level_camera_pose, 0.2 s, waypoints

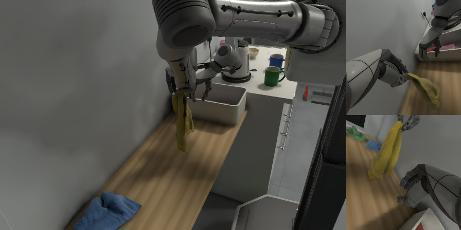R 83 615 1094, -16 99 -5, -95 -17 -27, 32, tips 15 27 134, 25 74 135, 6 75 136, -11 75 131. L -9 487 938, -5 98 17, 30 18 -94, 0, tips 18 -47 132, 25 -62 136, 6 -60 134, -11 -55 131. Camera 818, -3 54 84, 100 6 0
R521654524484599495405483473032t500500500i500500500m500500500r500500500 L498622484495598517530518406000t500500500i500500500m500500500r500500500

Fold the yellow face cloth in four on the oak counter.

Rt501500500i500501500m500501500 L498622484494598517530518406000t503474486i496519492m500508496
